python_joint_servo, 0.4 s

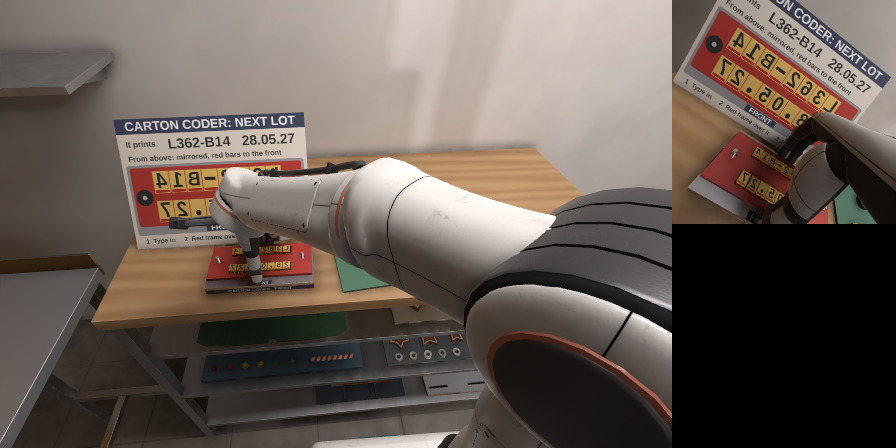R joints -37 0 119 -48 39 55, 530 288 46, 2 5 -100, 100 1 2, 88, tips 21 -6 177, 29 103 178, 4 102 179, -14 57 94, -31 56 87. Torso joints 381. Base. Camera 23 152 593, 73 -5 -68, -7 -100 0
arm.servo_j([-0.652, -0.007, 2.078, -0.839, 0.682, 0.955])
arm.gripper.move(0.088)
arm.move_thumb(0.021, -0.006, 0.177)
arm.move_index(0.029, 0.103, 0.178)
arm.move_middle(0.004, 0.102, 0.179)
arm.move_ring(-0.014, 0.057, 0.094)
arm.move_little(-0.031, 0.056, 0.087)
torso.move(0.381)
base.move(0.000, 0.000, 0.000)

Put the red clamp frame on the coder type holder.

arm.servo_j([-0.649, -0.003, 2.075, -0.833, 0.686, 0.951])
arm.gripper.move(0.073)
arm.move_thumb(0.021, -0.002, 0.177)
arm.move_index(0.030, 0.094, 0.178)
arm.move_middle(0.007, 0.096, 0.176)
arm.move_little(-0.031, 0.055, 0.087)
